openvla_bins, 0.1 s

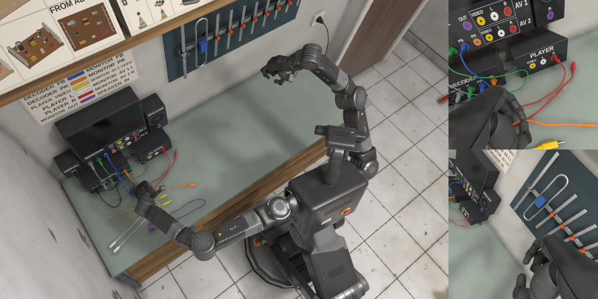R 190 -275 1355, -6 44 89, -83 -52 20, 8, tips 18 31 106, 18 64 108, 7 43 74, -10 40 66, -22 39 60. L -340 196 1628, 21 23 95, 61 73 -31, 0, tips 18 -38 106, 19 -50 108, 6 -45 63, -10 -43 56, -22 -42 51. Base. Camera 1604, 6 -44 -89

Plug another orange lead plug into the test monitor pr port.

128 128 128 128 128 128 22 128 128 128 128 128 128 128 128 128 128 128 128 128 128 128 128 128 128 128 128 128 1 128 128 128 128 128 128 128 128 128 128 128 128 128 128 128 128 128 128
